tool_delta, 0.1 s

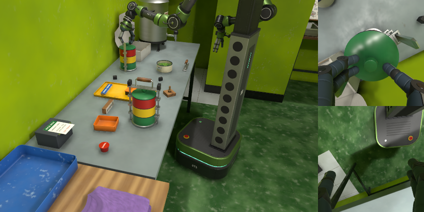R 516 654 2013, 0 100 0, -56 0 -83, 126, tips 0 -75 146, 12 74 147, -12 74 147. L -212 563 1796, 3 100 3, -78 4 -62, 42, tips 0 30 145, 12 -29 146, -12 -29 146. Base. Camera 1566, 2 52 85, 100 -3 0

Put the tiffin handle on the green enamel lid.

R500500500500500500500t500500500i500499500m500500500 L513475456501501506501t500500500i500499500m500499500 B500500500
